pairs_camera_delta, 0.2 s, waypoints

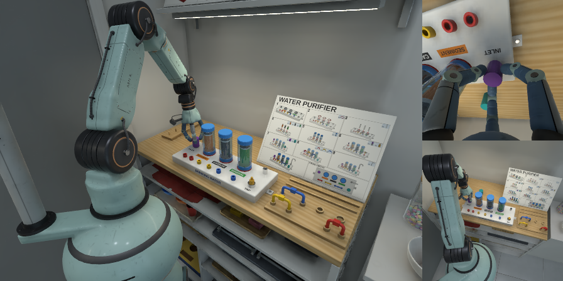R -74 -7 1088, 16 91 39, -9 -38 92, 31, tips 0 -20 147, 21 12 146, -23 12 146. Base. Camera 591, -5 -88 -48

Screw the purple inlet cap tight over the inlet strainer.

position x=+1 y=+1 z=+4 rotation rx=-6.7 ry=-1.7 rz=-7.7 grip=+18 thumb thumb_x=+0 thumb_y=-12 thumb_z=-2 index index_x=+7 index_y=+5 index_z=+0 middle middle_x=-7 middle_y=+6 middle_z=+0 | base forward=+0 left=+0 turn_left=+0.0
